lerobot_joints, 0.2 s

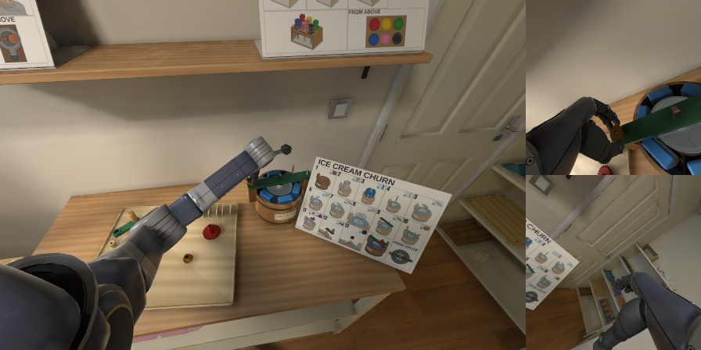R joints 105 84 -58 139 58 -85 42, 356 -401 1280, 26 -33 -91, 89 -29 36, 96, tips 15 -12 123, 21 106 124, 4 106 125, -13 107 122, -28 104 102. L joints 24 55 -59 73 11 -93 70, 622 215 1050, -1 0 -100, -75 -66 0, 23, tips 16 -26 124, 24 -64 125, 6 -63 125, -10 -40 65, -21 -39 59. Torso joints 732. Base. Camera 112 22 1597, 69 20 -69, 28 -96 0
{"right_j1.pos": 105.4, "right_j2.pos": 83.8, "right_j3.pos": -58.1, "right_j4.pos": 139.1, "right_j5.pos": 58.2, "right_j6.pos": -85.1, "right_j7.pos": 42.5, "right_grip.pos": 100, "right_thumb_x.pos": 14.9, "right_thumb_y.pos": -12.0, "right_thumb_z.pos": 123.1, "right_index_x.pos": 21.1, "right_index_y.pos": 105.6, "right_index_z.pos": 124.2, "right_middle_x.pos": 4.0, "right_middle_y.pos": 106.3, "right_middle_z.pos": 125.3, "right_ring_x.pos": -12.5, "right_ring_y.pos": 106.7, "right_ring_z.pos": 121.6, "right_little_x.pos": -28.1, "right_little_y.pos": 104.4, "right_little_z.pos": 102.2, "left_j1.pos": 23.6, "left_j2.pos": 55.4, "left_j3.pos": -58.7, "left_j4.pos": 72.8, "left_j5.pos": 10.9, "left_j6.pos": -92.7, "left_j7.pos": 69.9, "left_grip.pos": 24, "left_thumb_x.pos": 15.8, "left_thumb_y.pos": -26.0, "left_thumb_z.pos": 124.0, "left_index_x.pos": 24.0, "left_index_y.pos": -64.4, "left_index_z.pos": 125.0, "left_middle_x.pos": 6.4, "left_middle_y.pos": -63.5, "left_middle_z.pos": 124.6, "left_ring_x.pos": -9.9, "left_ring_y.pos": -40.1, "left_ring_z.pos": 64.7, "left_little_x.pos": -21.2, "left_little_y.pos": -39.0, "left_little_z.pos": 58.6, "t1.pos": 731.8, "forward.pos": 0.0, "left.pos": 0.0, "turn_left.pos": 0.0}

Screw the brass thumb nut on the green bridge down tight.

{"right_j1.pos": 105.3, "right_j2.pos": 83.7, "right_j3.pos": -58.4, "right_j4.pos": 139.0, "right_j5.pos": 57.8, "right_j6.pos": -85.1, "right_j7.pos": 42.5, "right_grip.pos": 100, "right_thumb_x.pos": 14.9, "right_thumb_y.pos": -12.0, "right_thumb_z.pos": 123.1, "right_index_x.pos": 21.1, "right_index_y.pos": 105.6, "right_index_z.pos": 124.3, "right_middle_x.pos": 3.9, "right_middle_y.pos": 106.3, "right_middle_z.pos": 125.3, "right_ring_x.pos": -12.6, "right_ring_y.pos": 106.7, "right_ring_z.pos": 121.6, "right_little_x.pos": -28.2, "right_little_y.pos": 104.3, "right_little_z.pos": 102.2, "left_j1.pos": 33.6, "left_j2.pos": 53.9, "left_j3.pos": -62.3, "left_j4.pos": 78.9, "left_j5.pos": 21.6, "left_j6.pos": -78.5, "left_j7.pos": 45.0, "left_grip.pos": 8, "left_thumb_x.pos": 15.6, "left_thumb_y.pos": -34.7, "left_thumb_z.pos": 122.5, "left_index_x.pos": 22.9, "left_index_y.pos": -58.4, "left_index_z.pos": 124.0, "left_middle_x.pos": 6.4, "left_middle_y.pos": -60.0, "left_middle_z.pos": 123.6, "left_ring_x.pos": -9.9, "left_ring_y.pos": -40.1, "left_ring_z.pos": 61.7, "left_little_x.pos": -20.1, "left_little_y.pos": -39.0, "left_little_z.pos": 56.2, "t1.pos": 732.4, "forward.pos": 0.0, "left.pos": 0.0, "turn_left.pos": 0.0}
